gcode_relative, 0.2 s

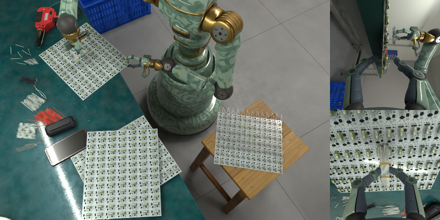R 416 -271 800, 0 0 -100, 17 99 0, 8, tips 0 -9 96, 0 9 96. L 313 -129 755, 51 -86 2, -1 2 100, 28, tips 0 19 96, 0 -19 97. Camera 777 395 1738, -35 -24 -91, -58 81 0

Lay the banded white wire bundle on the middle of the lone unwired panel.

T1 G91 G1 X1.1 Y-0.7 Z-19.7 A0.0 B0.0 C0.0 S0.0
T1 M100 (thumb) 0.0 -2.9 1.9
T1 M100 (index) 0.0 4.1 3.0
T2 G91 G1 X-6.0 Y31.9 Z-0.3 A2.6 B1.6 C2.0 S27.9
